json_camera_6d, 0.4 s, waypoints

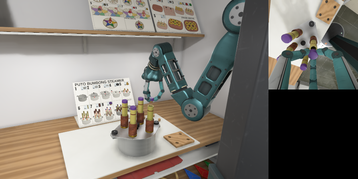R 82 42 875, -3 96 28, 40 27 -87, 22, tips 0 -20 150, 16 10 150, -16 9 150. Base. Camera 573, 2 -96 -28
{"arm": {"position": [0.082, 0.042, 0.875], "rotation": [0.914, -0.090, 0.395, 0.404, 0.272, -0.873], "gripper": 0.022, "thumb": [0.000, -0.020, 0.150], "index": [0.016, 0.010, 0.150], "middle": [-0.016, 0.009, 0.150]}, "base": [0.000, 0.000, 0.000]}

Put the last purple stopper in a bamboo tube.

{"arm": {"position": [0.080, 0.055, 0.876], "rotation": [0.914, -0.091, 0.395, 0.404, 0.272, -0.873], "gripper": 0.007, "thumb": [0.000, 0.001, 0.139], "index": [-0.010, -0.007, 0.131], "middle": [0.009, -0.006, 0.132]}, "base": [0.000, 0.000, 0.000]}
